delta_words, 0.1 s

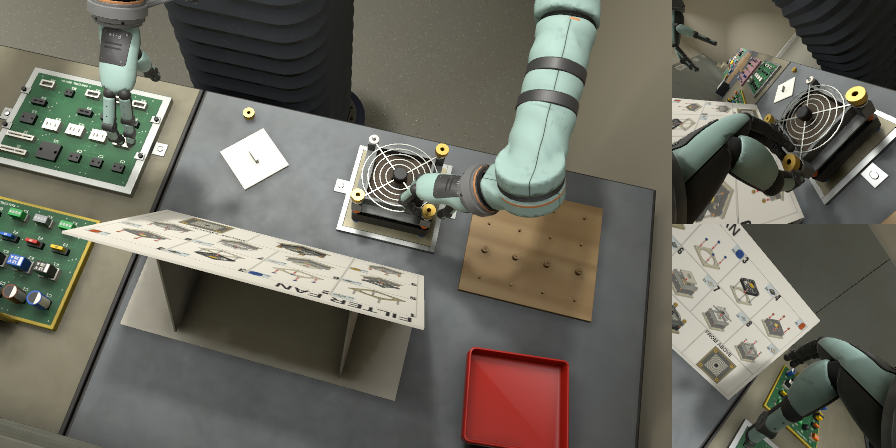R -251 689 458, 0 100 0, -25 0 -97, 81, tips 13 -10 103, 18 89 104, 3 90 105. L 132 833 379, -1 100 0, 96 1 -29, 23, tips 12 -21 104, 20 -57 106, 5 -57 105. Base. Camera 933, 0 92 39, 100 0 0

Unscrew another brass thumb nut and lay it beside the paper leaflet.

R left 1 tipaway 0 L left 1 up 1 near 1 cw 30 tipright 1 open 1t500499500i500500500m500500500 B500500500
